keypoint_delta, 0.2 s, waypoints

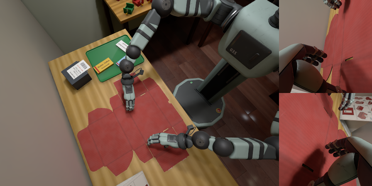R -73 726 264, -18 98 -12, 23 -8 -97, 81, tips 13 -11 103, 18 89 104, 3 90 105, -11 90 102. L 68 712 43, -43 86 -27, 88 34 -33, 75, tips 13 4 105, 18 -83 105, 3 -83 105, -11 -84 102. Base. Camera 759, -2 92 39, 100 3 0

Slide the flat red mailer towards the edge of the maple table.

R461500516480498488474489487t500500500i501500500 L470504462497495487495496507t500500500i500500500m500500501r500500500 B500500500
